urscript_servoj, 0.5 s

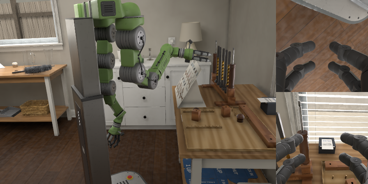R joints -35 -1 51 69 82 92 -64, 642 -81 1104, 82 -54 -17, -54 -84 6, 56, tips 18 -36 146, 18 36 146, -18 36 147, -18 -36 146. L joints 48 -15 1 55 144 68 144, 75 288 458, -36 -2 -93, -88 -33 34, 20, tips 18 18 146, 18 -18 146, -18 -18 146, -18 18 146. Torso joints 694. Base. Camera -378 -1292 1402, 38 87 -31, 91 -42 -5
servoj([-0.6174, -0.0150, 0.8944, 1.1970, 1.4343, 1.6012, -1.1143]) # right
rq_move(141) # right
set_thumb([0.018, -0.036, 0.146]) # right
set_index([0.018, 0.036, 0.146]) # right
set_middle([-0.018, 0.036, 0.147]) # right
set_ring([-0.018, -0.036, 0.146]) # right
servoj([0.8458, -0.2612, 0.0178, 0.9686, 2.5120, 1.1819, 2.5112]) # left
rq_move(214) # left
set_thumb([0.018, 0.018, 0.146]) # left
set_index([0.018, -0.018, 0.146]) # left
set_middle([-0.018, -0.018, 0.146]) # left
set_ring([-0.018, 0.018, 0.146]) # left
set_torso([0.694])
set_base([0.000, 0.000, 0.0000])

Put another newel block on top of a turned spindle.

servoj([-0.4756, -0.1253, 0.9412, 1.2819, 1.6711, 1.5389, -1.2183]) # right
set_thumb([0.019, -0.036, 0.146]) # right
set_middle([-0.018, 0.036, 0.146]) # right
set_ring([-0.018, -0.037, 0.146]) # right
set_middle([-0.018, -0.019, 0.147]) # left
set_ring([-0.018, 0.019, 0.147]) # left
set_base([0.000, 0.000, -0.0001])
